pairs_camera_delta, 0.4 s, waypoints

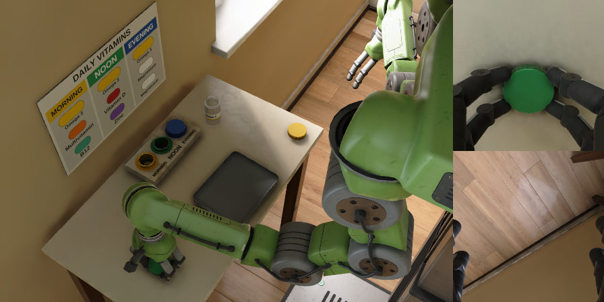R 450 -233 1616, 0 60 80, -93 30 -23, 126, tips 18 -74 147, 18 74 147, -18 74 147, -18 -74 147. L -155 257 1218, 0 60 80, -84 -44 33, 33, tips 19 24 146, 18 -24 146, -18 -25 146, -18 25 146. Base. Camera 1144, 0 -60 -80

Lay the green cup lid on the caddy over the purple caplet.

R: position x=+0 y=+0 z=+0 ring ring_x=+0 ring_y=+0 ring_z=+0 | L: position x=-1 y=-17 z=-7 grip=-15 thumb thumb_x=-1 thumb_y=-11 thumb_z=-3 index index_x=+0 index_y=+18 index_z=-5 middle middle_x=+0 middle_y=+16 middle_z=-5 ring ring_x=+0 ring_y=-17 ring_z=-5 | base forward=+0 left=+0 turn_left=+0.0
